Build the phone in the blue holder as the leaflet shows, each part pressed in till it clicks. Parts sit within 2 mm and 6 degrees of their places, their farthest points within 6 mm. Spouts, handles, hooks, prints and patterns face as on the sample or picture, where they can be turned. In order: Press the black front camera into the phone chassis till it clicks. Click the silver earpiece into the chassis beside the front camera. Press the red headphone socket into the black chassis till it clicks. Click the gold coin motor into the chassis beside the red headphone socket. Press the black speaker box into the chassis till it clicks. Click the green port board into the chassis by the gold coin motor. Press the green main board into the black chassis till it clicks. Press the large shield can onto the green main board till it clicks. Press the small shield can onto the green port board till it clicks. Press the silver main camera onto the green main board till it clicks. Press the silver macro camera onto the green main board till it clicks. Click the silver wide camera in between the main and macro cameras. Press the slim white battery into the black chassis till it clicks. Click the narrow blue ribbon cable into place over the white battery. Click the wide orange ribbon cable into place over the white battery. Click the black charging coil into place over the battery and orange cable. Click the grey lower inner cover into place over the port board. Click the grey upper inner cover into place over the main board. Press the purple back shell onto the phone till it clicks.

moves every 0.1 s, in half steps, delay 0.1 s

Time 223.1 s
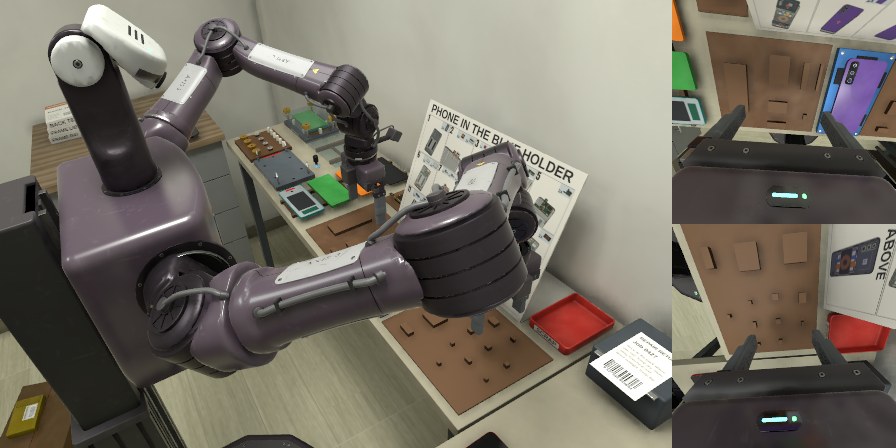C536 R551661397500600501589500545080e518568333 L500654477500600500546500411110e434565506

hold
hold
hold
hold
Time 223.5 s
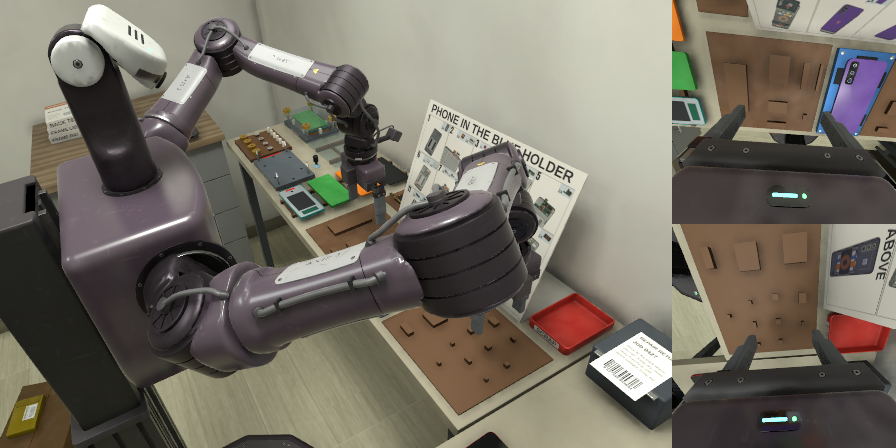C536 R551661397500600501589500545080e518568333 L500654477500600500546500411110e434565506

done
